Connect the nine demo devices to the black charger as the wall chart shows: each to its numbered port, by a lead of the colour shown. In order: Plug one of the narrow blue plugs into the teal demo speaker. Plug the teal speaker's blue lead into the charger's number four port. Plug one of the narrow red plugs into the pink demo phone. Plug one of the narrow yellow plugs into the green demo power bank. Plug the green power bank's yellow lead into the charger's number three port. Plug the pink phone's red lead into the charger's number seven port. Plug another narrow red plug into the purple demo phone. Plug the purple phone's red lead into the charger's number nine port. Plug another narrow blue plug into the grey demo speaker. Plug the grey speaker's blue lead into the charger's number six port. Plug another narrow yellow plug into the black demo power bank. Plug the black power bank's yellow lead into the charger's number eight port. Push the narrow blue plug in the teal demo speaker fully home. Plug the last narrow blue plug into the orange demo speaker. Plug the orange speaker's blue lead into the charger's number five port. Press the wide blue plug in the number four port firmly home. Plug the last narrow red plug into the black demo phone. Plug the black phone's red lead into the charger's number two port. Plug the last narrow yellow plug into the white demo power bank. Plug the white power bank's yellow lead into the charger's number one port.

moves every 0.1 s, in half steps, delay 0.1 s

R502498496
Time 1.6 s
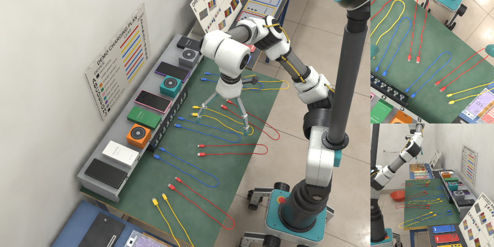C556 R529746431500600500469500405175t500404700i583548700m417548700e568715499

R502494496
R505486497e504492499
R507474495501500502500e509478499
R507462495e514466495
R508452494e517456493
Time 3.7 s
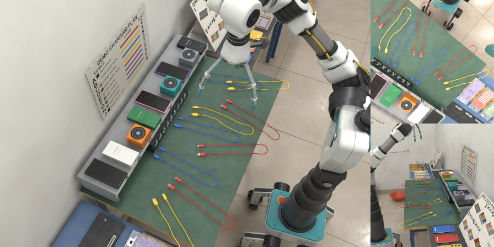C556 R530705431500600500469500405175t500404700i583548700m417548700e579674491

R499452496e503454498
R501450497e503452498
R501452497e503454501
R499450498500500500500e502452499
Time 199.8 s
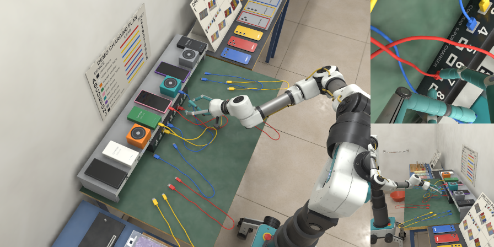C556 R502827497426557536448418525049t500553654i517510699m482510699e642767490

R595444472500502500500
R604466489501506502500
R611488509501510502500
R612510530501512502500
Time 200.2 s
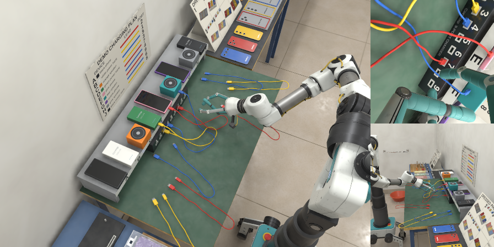C556 R520820494427557538450418526049t500553654i517510699m483510699e655755493

R610522544501514502500
R609530549502514503500
R607534550502514503500
R600532548502514503500
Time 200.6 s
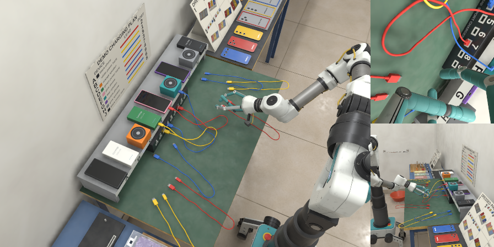C556 R539825503430555545453417530049t500553654i517510699m483510699e665741494

R590528543501512502500
R570520532501510502500
R552514523500508500500
R530506511
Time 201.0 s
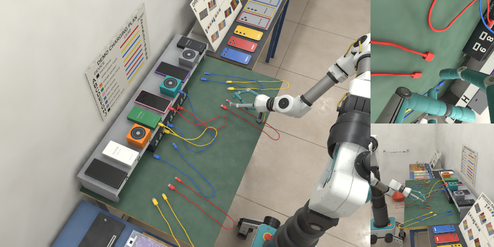C556 R553830510432554549456416532049t500553654i517510699m483510699e667733495

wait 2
R501498497
R501498497
hold
R498508504501502502500
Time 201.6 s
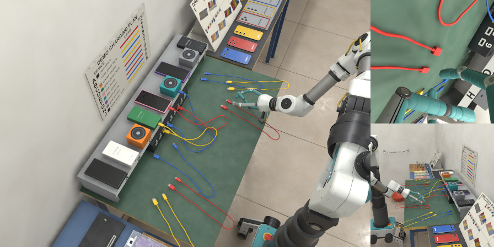C556 R554830511433555550456416533049t500553654i517510699m483510699e667731496

R493526512500504500500
R487540521500506500500e494548492
R480542524
R476538519
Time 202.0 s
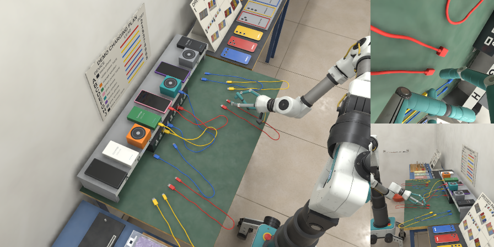C556 R553836514434554552457416534049t500553654i517510699m483510699e667738494

R481530511
R491520504
hold
R499502498
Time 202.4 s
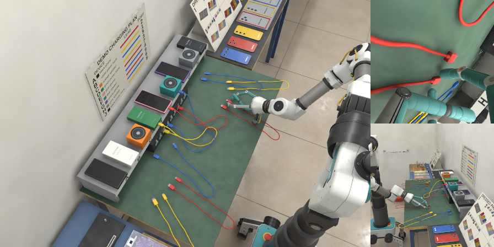C556 R550841516434555552457416534049t500553654i517510699m483510699e666744493

hold
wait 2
Ri495498501m504498501
hold
Ri495497500m505497501
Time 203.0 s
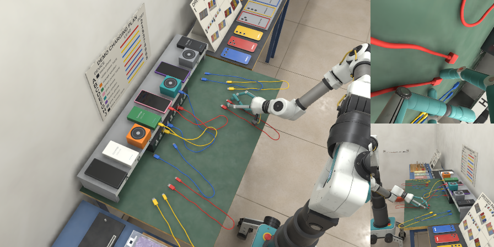C556 R550841516434555552457416534046t500553654i515509700m484509700e666744493

Ri494495499m506496500
Ri494494499m506496499
Ri494494499m507495499
Ri494493498m508494498
